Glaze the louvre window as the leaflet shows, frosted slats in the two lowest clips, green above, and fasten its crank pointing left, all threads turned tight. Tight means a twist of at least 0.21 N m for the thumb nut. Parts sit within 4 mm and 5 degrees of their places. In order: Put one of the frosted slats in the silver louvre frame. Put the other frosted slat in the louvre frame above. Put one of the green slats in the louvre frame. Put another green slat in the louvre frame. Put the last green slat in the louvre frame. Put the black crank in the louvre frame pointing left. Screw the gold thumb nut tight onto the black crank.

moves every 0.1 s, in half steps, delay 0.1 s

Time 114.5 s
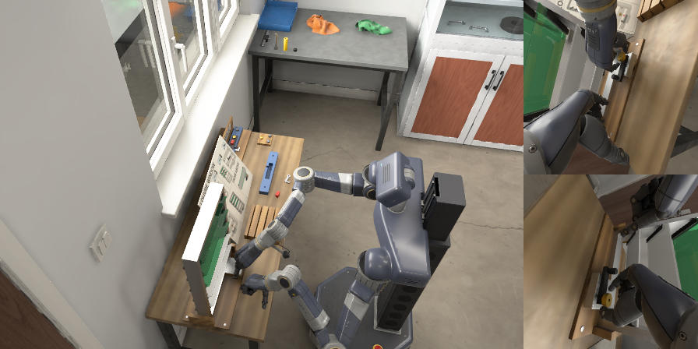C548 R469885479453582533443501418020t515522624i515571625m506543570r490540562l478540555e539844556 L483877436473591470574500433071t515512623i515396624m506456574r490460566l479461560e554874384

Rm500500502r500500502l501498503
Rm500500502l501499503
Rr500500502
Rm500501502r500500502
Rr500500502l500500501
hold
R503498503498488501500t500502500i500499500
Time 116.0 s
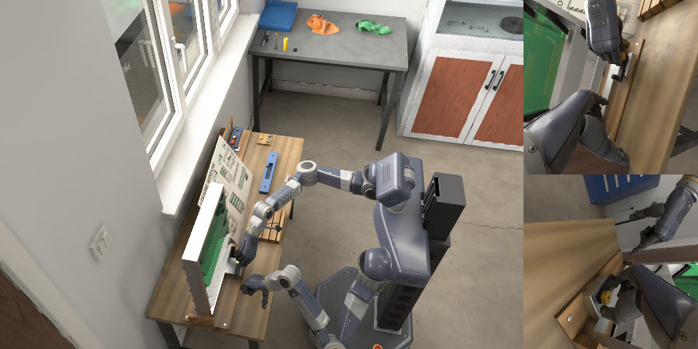C548 R468885482444582490518501402019t515523625i515571625m506544574r490540566l478539560e543849565 L483877436473591470574500433071t515512623i515396624m506456574r490460566l479461560e554874384

R501498504498438501500t500507500i500495500
R503500500498468501500t500506500
R503500500501502502500t500506500i500494500
R504500499503530500500t500501500i500494500e508498525
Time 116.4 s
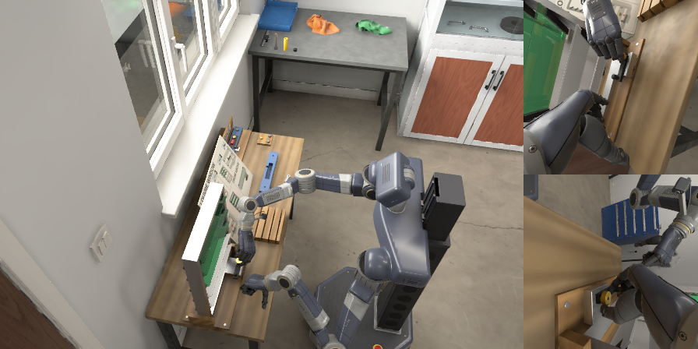C548 R468885481450582471550500413014t515527625i515567626m506544574r490540566l478539560e541850560 L482877436473591470574500433071t515512623i515396624m506456574r490460566l479461560e554874384

R503500497500546500500t501508498i501493498m500500499r500500499l501500499
R503500497500550500500t502516495i502486495m500500497r500500497l501500497
R505498496500550500500t503524492i503480492e505480525
R505498496498550501500t503522493m500500497r500500497l501500497
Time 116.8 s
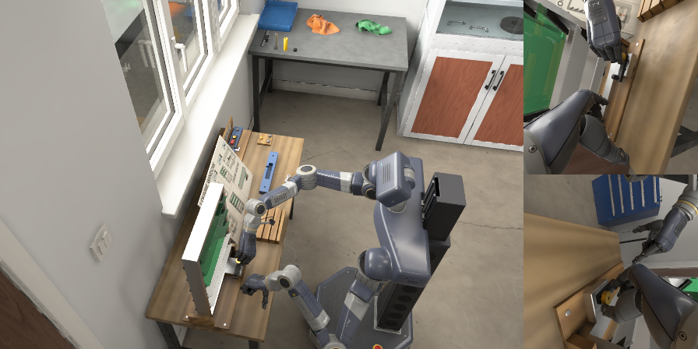C548 R468885481444582490519501402011t514529624i515565625m506544572r490540564l479539558e543847566 L483877436473591470574500433071t515512623i515396624m506456574r490460566l479461560e554873384

R502496496498550501500i503481494m500500497r500500497l501500498
R502496496500550500500t506522493m500500497l500500498e490458495
R502496496500550500500m500500497r500500497l500500498
R500496497500550500500
